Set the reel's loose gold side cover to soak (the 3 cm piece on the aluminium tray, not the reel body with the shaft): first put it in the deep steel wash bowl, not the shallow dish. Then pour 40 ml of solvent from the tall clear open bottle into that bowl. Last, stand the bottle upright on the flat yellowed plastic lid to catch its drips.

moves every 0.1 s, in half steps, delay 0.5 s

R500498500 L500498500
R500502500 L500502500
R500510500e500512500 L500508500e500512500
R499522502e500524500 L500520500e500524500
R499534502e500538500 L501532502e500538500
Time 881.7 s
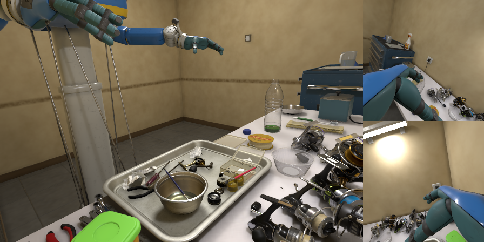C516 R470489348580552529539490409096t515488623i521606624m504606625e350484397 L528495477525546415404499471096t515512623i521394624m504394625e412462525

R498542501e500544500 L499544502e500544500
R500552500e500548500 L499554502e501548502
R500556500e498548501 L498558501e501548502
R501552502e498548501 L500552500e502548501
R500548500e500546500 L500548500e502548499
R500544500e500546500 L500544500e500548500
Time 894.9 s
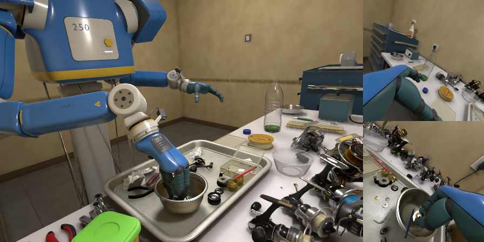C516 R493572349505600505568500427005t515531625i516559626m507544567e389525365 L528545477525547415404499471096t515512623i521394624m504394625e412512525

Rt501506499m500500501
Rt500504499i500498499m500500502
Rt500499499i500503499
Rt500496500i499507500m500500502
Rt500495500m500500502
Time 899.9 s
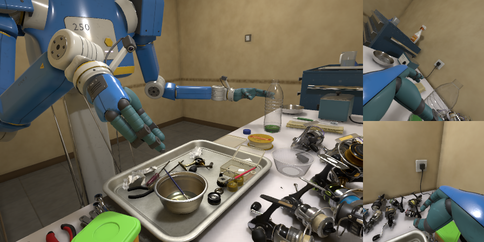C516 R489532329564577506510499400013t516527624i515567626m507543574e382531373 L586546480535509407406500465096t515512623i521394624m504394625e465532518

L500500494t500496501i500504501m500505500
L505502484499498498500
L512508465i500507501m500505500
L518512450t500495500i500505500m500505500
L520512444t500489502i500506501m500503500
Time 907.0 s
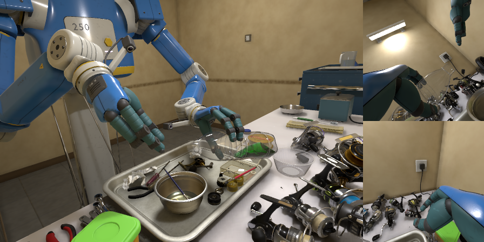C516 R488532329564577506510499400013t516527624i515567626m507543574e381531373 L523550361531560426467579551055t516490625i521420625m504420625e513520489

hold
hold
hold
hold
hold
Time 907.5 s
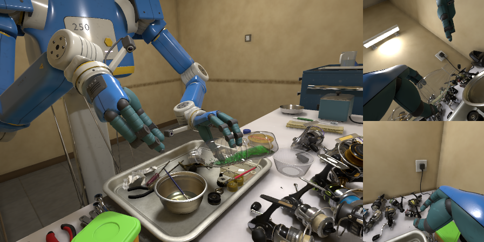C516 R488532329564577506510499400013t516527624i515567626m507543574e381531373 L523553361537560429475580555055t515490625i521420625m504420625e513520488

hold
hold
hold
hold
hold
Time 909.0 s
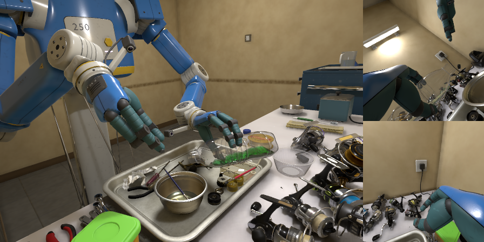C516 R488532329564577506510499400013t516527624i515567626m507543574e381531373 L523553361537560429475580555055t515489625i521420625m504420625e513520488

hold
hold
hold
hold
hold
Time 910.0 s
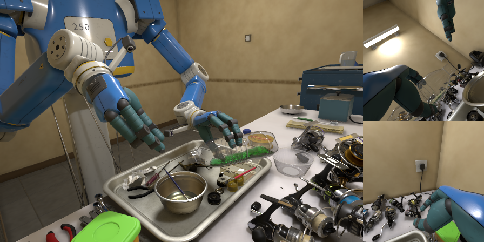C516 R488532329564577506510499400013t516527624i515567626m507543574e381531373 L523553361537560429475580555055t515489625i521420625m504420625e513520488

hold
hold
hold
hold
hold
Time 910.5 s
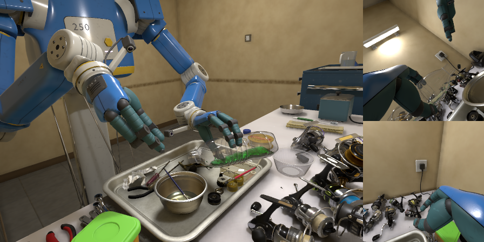C516 R488532329564577506510499400013t516527624i515567626m507543574e381531373 L523553361537560429475580555055t515489625i521420625m504420625e513520488

hold
hold
hold
hold
hold
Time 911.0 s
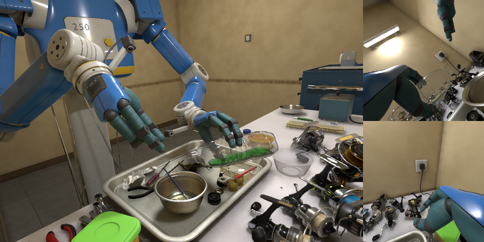C516 R488532329564577506510499400013t516527624i515567626m507543574e381531373 L523553361537560429475580555055t515489625i521420625m504420625e513520488

hold
hold
hold
hold
hold
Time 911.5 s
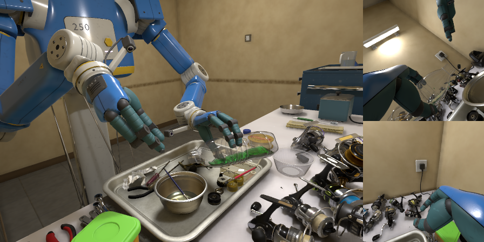C516 R488532329564577506510499400013t516527624i515567626m507543574e381531373 L523553361537560429475580555055t515489625i521420625m504420625e513520488

hold
hold
hold
hold
hold
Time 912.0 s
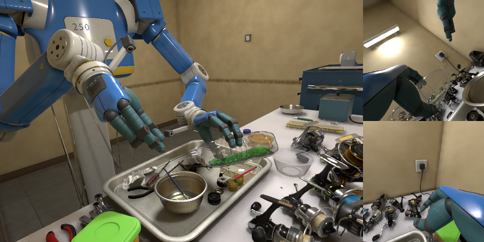C516 R488532329564577506510499400013t516527624i515567626m507543574e381531373 L523553361537560429475580555055t515489625i521420625m504420625e513520488

hold
hold
hold
hold
hold
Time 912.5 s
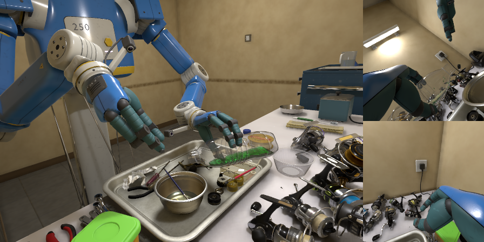C516 R488532329564577506510499400013t516527624i515567626m507543574e381531373 L523553361537560429475580555055t515489625i521420625m504420625e513520488

hold
hold
hold
hold
hold
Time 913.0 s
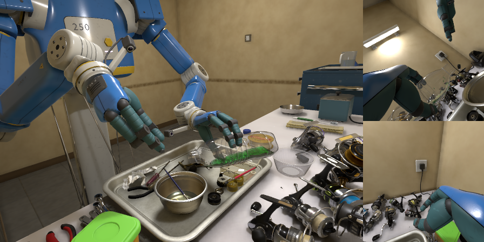C516 R488532329564577506510499400013t516527624i515567626m507543574e381531373 L523553361537560429475580555055t515489625i521420625m504420625e513520488

hold
hold
hold
hold
hold
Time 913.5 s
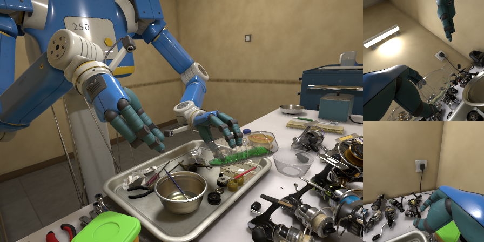C516 R488532329564577506510499400013t516527624i515567626m507543574e381531373 L523553361537560429475580555055t515489625i521420625m504420625e513520488

hold
hold
hold
hold
hold
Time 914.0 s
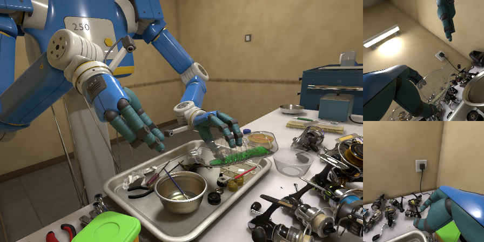C516 R488532329564577506510499400013t516527624i515567626m507543574e381531373 L523553361537560429475580555055t515489625i521420625m504420625e513520488

hold
hold
hold
hold
hold
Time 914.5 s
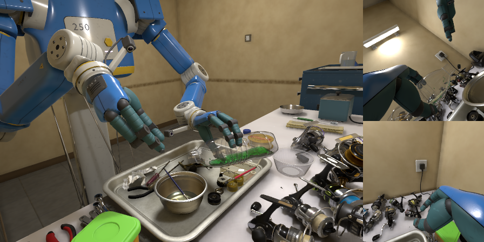C516 R488532329564577506510499400013t516527624i515567626m507543574e381531373 L523553361537560429475580555055t515489625i521420625m504420625e513520488

hold
hold
hold
hold
hold
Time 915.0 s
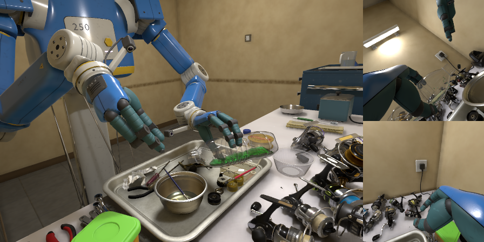C516 R488532329564577506510499400013t516527624i515567626m507543574e381531373 L523553361537560429475580555055t515489625i521420625m504420625e513520488

hold
hold
hold
hold
hold
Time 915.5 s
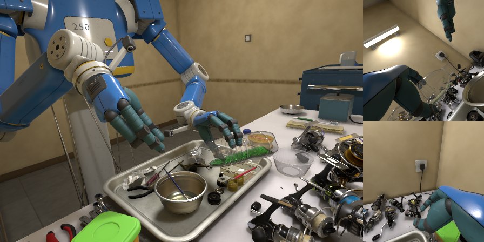C516 R488532329564577506510499400013t516527624i515567626m507543574e381531373 L523553361537560429475580555055t515489625i521420625m504420625e513520488

hold
hold
hold
hold
hold
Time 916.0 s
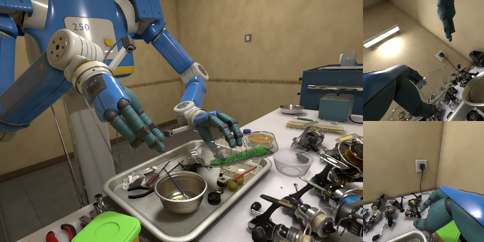C516 R488532329564577506510499400013t516527624i515567626m507543574e381531373 L523553361537560429475580555055t515489625i521420625m504420625e513520488

hold
hold
hold
hold
hold
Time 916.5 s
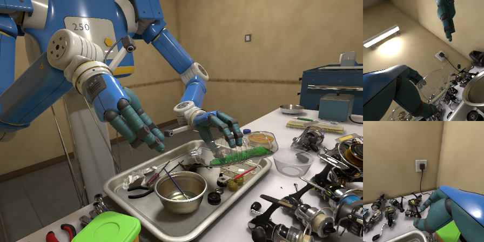C516 R488532329564577506510499400013t516527624i515567626m507543574e381531373 L523553361537560429475580555055t515489625i521420625m504420625e513520488

hold
hold
hold
hold
hold
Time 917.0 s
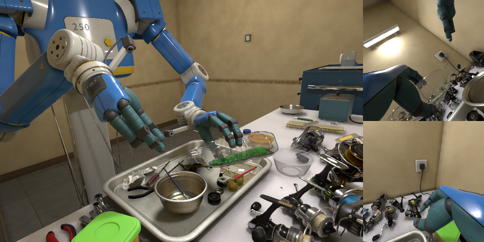C516 R488532329564577506510499400013t516527624i515567626m507543574e381531373 L523553361537560429475580555055t515489625i521420625m504420625e513520488

hold
hold
hold
hold
hold
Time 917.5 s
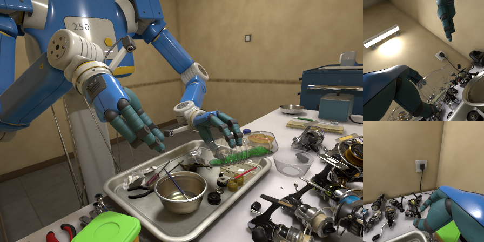C516 R488532329564577506510499400013t516527624i515567626m507543574e381531373 L523553361537560429475580555055t515489625i521420625m504420625e513520488

hold
hold
hold
hold
hold
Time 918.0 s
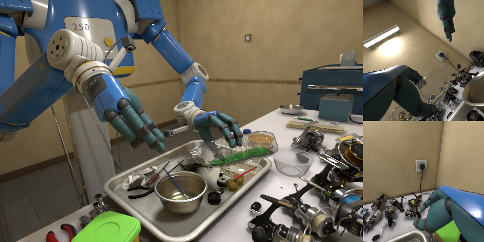C516 R488532329564577506510499400013t516527624i515567626m507543574e381531373 L523553361537560429475580555055t515489625i521420625m504420625e513520488

hold
hold
hold
hold
hold
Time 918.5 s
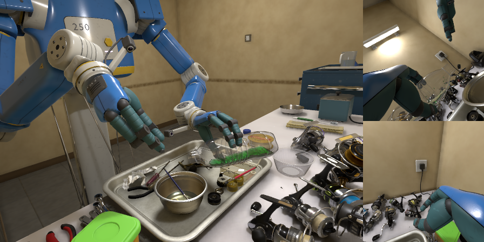C516 R488532329564577506510499400013t516527624i515567626m507543574e381531373 L523553361537560429475580555055t515489625i521420625m504420625e513520488

hold
hold
hold
hold
hold
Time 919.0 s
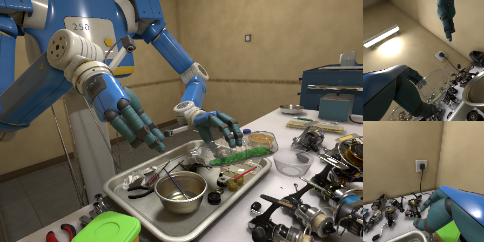C516 R488532329564577506510499400013t516527624i515567626m507543574e381531373 L523553361537560429475580555055t515489625i521420625m504420625e513520488

hold
hold
hold
hold
hold
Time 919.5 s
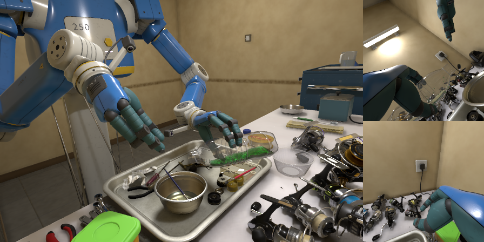C516 R488532329564577506510499400013t516527624i515567626m507543574e381531373 L523553361537560429475580555055t515489625i521420625m504420625e513520488

hold
hold
hold
hold
hold
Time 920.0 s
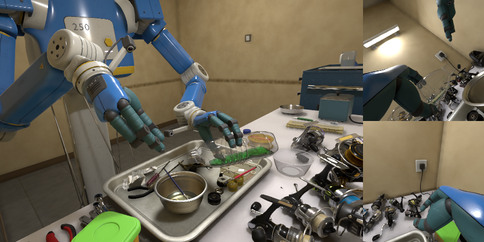C516 R488532329564577506510499400013t516527624i515567626m507543574e381531373 L523553361537560429475580555055t515489625i521420625m504420625e513520488

hold
hold
hold
hold
hold
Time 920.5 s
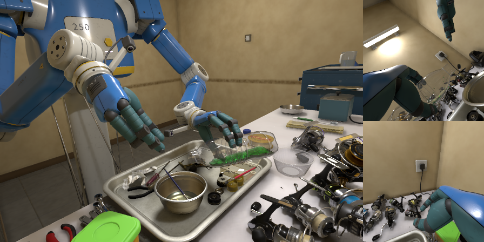C516 R488532329564577506510499400013t516527624i515567626m507543574e381531373 L523553361537560429475580555055t515489625i521420625m504420625e513520488

hold
hold
hold
hold
hold
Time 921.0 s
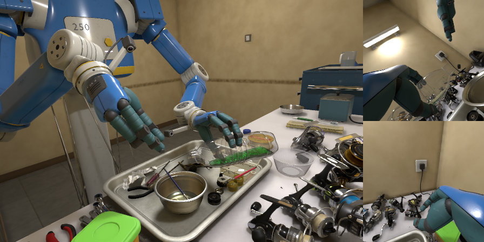C516 R488532329564577506510499400013t516527624i515567626m507543574e381531373 L523553361537560429475580555055t515489625i521420625m504420625e513520488

hold
hold
hold
hold
hold
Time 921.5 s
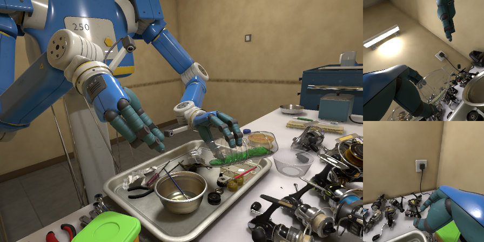C516 R488532329564577506510499400013t516527624i515567626m507543574e381531373 L523553361537560429475580555055t515489625i521420625m504420625e513520488

hold
hold
hold
hold
hold
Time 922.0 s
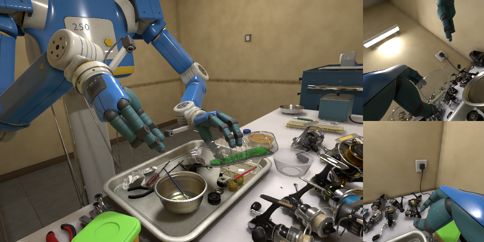C516 R488532329564577506510499400013t516527624i515567626m507543574e381531373 L523553361537560429475580555055t515489625i521420625m504420625e513520488

hold
hold
hold
hold
hold
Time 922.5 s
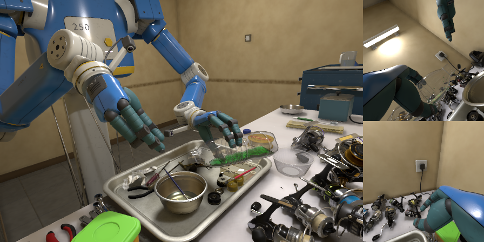C516 R488532329564577506510499400013t516527624i515567626m507543574e381531373 L523553361537560429475580555055t515489625i521420625m504420625e513520488

hold
hold
hold
hold
hold
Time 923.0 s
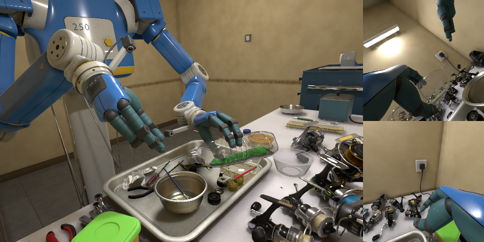C516 R488532329564577506510499400013t516527624i515567626m507543574e381531373 L523553361537560429475580555055t515489625i521420625m504420625e513520488

L497496503501500496500
L494498502501500491500
L492498502504500486500
L494500500504500486500
L494498500505500488500
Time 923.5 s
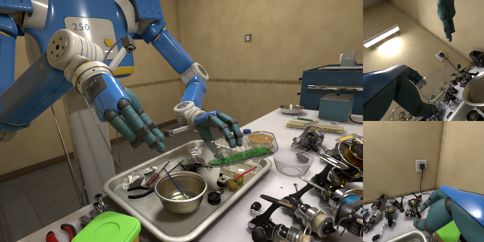C516 R488532329564577506510499400013t516527624i515567626m507543574e381531373 L523553361537560429475580555055t515489625i521420625m504420625e513520488

L496498499505500488500
L496498499505500488500
L496498499505500488500
L494498500505500490500
L494498500503500491500
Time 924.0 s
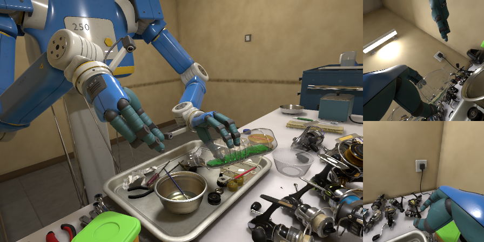C516 R488532329564577506510499400013t516527624i515567626m507543574e381531373 L522553361541559431481580557055t515489625i521420625m504420625e513521488

L494500500503500491500
L496500501503500491500
L496498501503500491500
L496496501504500493500
L496496499504500493500
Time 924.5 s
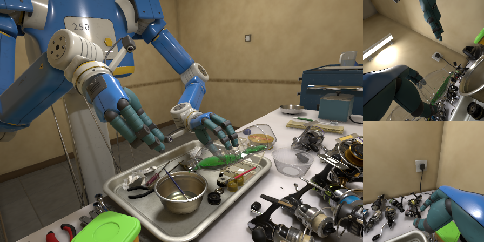C516 R488532329564577506510499400013t516527624i515567626m507543574e381531373 L521553361547557433489579560055t515489625i521420625m504420625e513521487

L496494499502500493500
L496492501502500493500
L496492501
L496492501501500496500
L498494501501500498500
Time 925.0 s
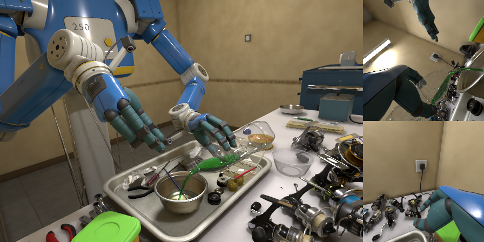C516 R488532329564577506510499400013t516527624i515567626m507543574e381531373 L521553361551556435494578562054t515489625i521420625m504420625e513521486

L498496501501500498500
hold
hold
hold
hold
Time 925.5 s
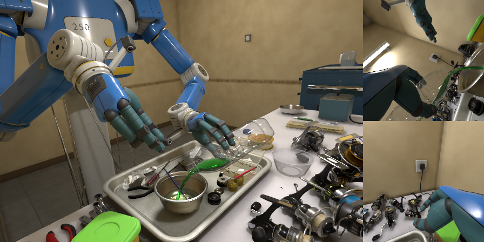C516 R488532329564577506510499400013t516527624i515567626m507543574e381531373 L520552361553555436498577564054t515489625i521420625m504420625e513521486

hold
hold
hold
hold
hold
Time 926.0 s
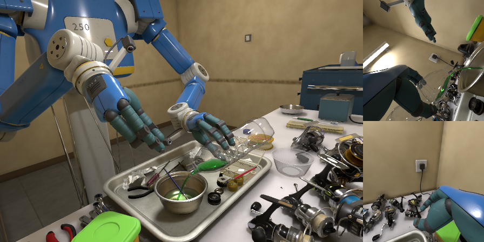C516 R488532329564577506510499400013t516527624i515567626m507543574e381531373 L521552361554555436498577564054t515489625i521420625m504420625e513521485

hold
hold
hold
hold
L501500502496500507500
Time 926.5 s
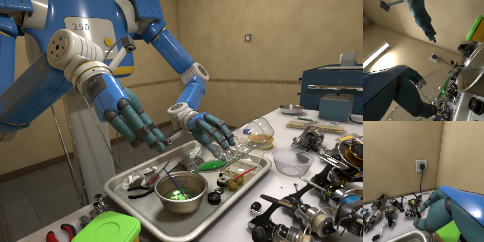C516 R488532329564577506510499400013t516527624i515567626m507543574e381531373 L521552361554555436498577564054t515489625i521420625m504420625e513521485

L503504503494500514500
L508502506490500522500
L508496506489500524500e504496507
L508492506489500524500
L505492503492500521500
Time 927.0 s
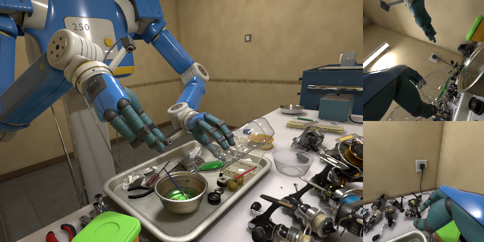C516 R488532329564577506510499400013t516527624i515567626m507543574e381531373 L521553361553555436497577563054t515489625i521420625m504420625e513521486

L502494501495500516500
L501494502495500512500
hold
hold
hold
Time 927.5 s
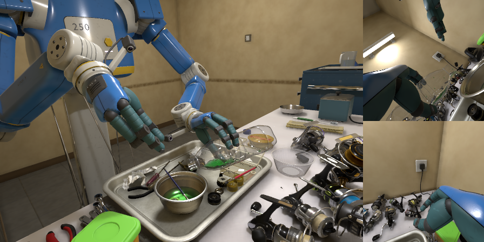C516 R488532329564577506510499400013t516527624i515567626m507543574e381531373 L522553361543558431483580557054t515489625i521420625m504420625e513520487

hold
hold
hold
hold
hold
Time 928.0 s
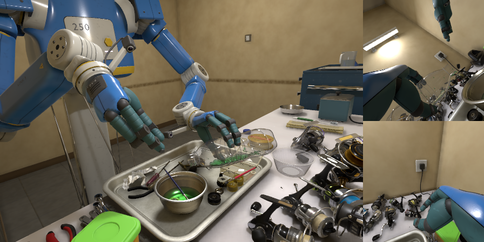C516 R488532329564577506510499400013t516527624i515567626m507543574e381531373 L522553361539559430478580555054t515489625i521420625m504420625e513520488

hold
hold
hold
hold
hold
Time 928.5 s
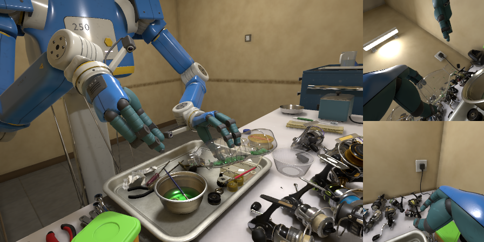C516 R488532329564577506510499400013t516527624i515567626m507543574e381531373 L522553361539559430478580556054t515489625i521420625m504420625e513520488

hold
hold
hold
hold
hold
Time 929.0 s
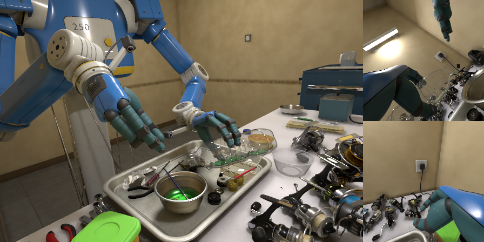C516 R488532329564577506510499400013t516527624i515567626m507543574e381531373 L522553361539559430478580556054t515489625i521420625m504420625e513520488

hold
hold
hold
hold
hold
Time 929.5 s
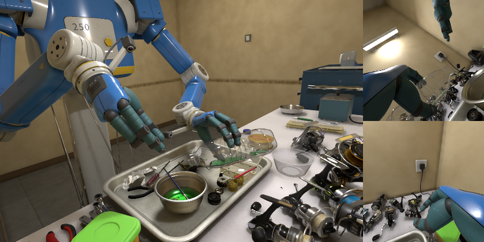C516 R488532329564577506510499400013t516527624i515567626m507543574e381531373 L522553361539559430478580556054t515489625i521420625m504420625e513520488

hold
hold
hold
hold
hold
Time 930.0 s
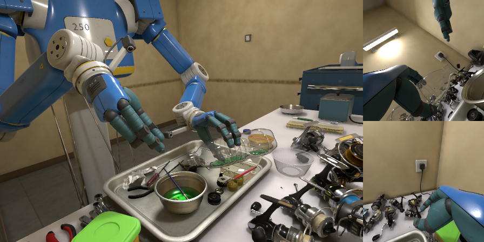C516 R488532329564577506510499400013t516527624i515567626m507543574e381531373 L522553361539559430478580556054t515489625i521420625m504420625e513520488

hold
hold
hold
hold
hold
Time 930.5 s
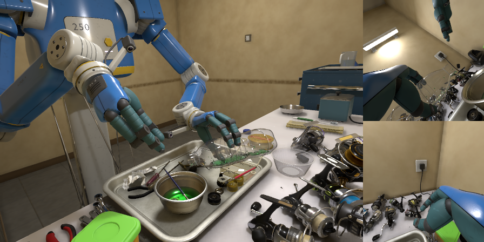C516 R488532329564577506510499400013t516527624i515567626m507543574e381531373 L522553361539559430478580556054t515489625i521420625m504420625e513520488

hold
hold
hold
hold
hold
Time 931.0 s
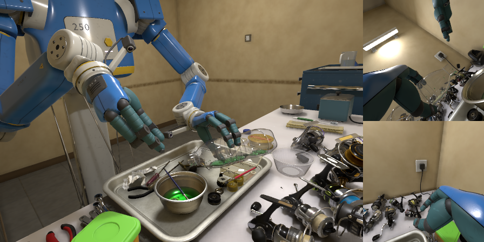C516 R488532329564577506510499400013t516527624i515567626m507543574e381531373 L522553361539559430478580556054t515489625i521420625m504420625e513520488

hold
hold
hold
hold
hold
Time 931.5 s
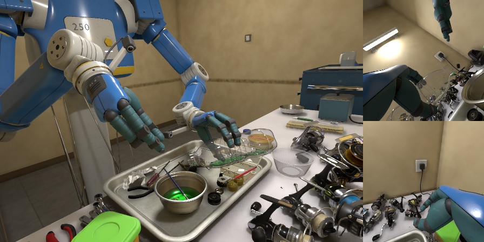C516 R488532329564577506510499400013t516527624i515567626m507543574e381531373 L522553361539559430478580556054t515489625i521420625m504420625e513520488

hold
hold
hold
hold
hold
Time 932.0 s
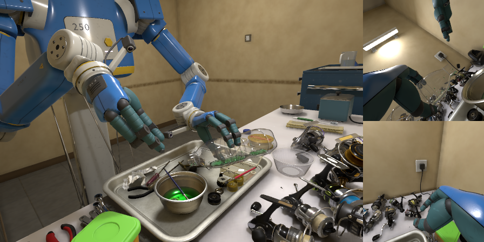C516 R488532329564577506510499400013t516527624i515567626m507543574e381531373 L522553361539559430478580556054t515489625i521420625m504420625e513520488

hold
hold
hold
hold
hold
